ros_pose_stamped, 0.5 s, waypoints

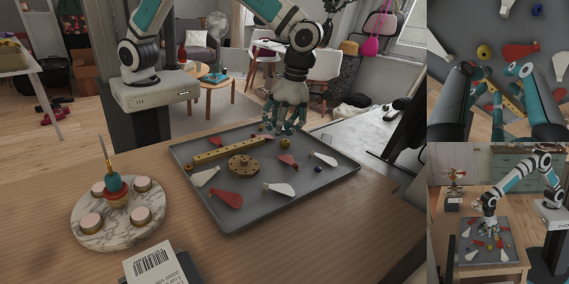R 582 244 95, -1 -7 -100, -7 -100 7, 41, tips 0 -29 147, 27 -9 147, 16 23 147, -17 23 147, -27 -8 147. Base. Camera 959 -258 431, -68 47 -56, 55 83 3
pose: {position: {x: 0.5823, y: 0.2440, z: 0.0948}, orientation: {x: 0.999, y: -0.034, z: -0.004, w: 0.036}}
gripper: {position: 0.0409}
thumb: {thumb_x: 0.0000, thumb_y: -0.0288, thumb_z: 0.1467}
index: {index_x: 0.0270, index_y: -0.0093, index_z: 0.1470}
middle: {middle_x: 0.0164, middle_y: 0.0228, middle_z: 0.1469}
ring: {ring_x: -0.0169, ring_y: 0.0230, ring_z: 0.1470}
little: {little_x: -0.0269, little_y: -0.0084, little_z: 0.1467}
base: {forward: 0.0000, left: 0.0000, turn_left: 0.000}

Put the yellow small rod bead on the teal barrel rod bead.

pose: {position: {x: 0.5821, y: 0.2888, z: 0.0546}, orientation: {x: 1.000, y: -0.030, z: -0.001, w: 0.002}}
thumb: {thumb_x: 0.0000, thumb_y: -0.0287, thumb_z: 0.1466}
index: {index_x: 0.0271, index_y: -0.0094, index_z: 0.1470}
middle: {middle_x: 0.0164, middle_y: 0.0226, middle_z: 0.1470}
ring: {ring_x: -0.0170, ring_y: 0.0229, ring_z: 0.1470}
little: {little_x: -0.0265, little_y: -0.0083, little_z: 0.1467}
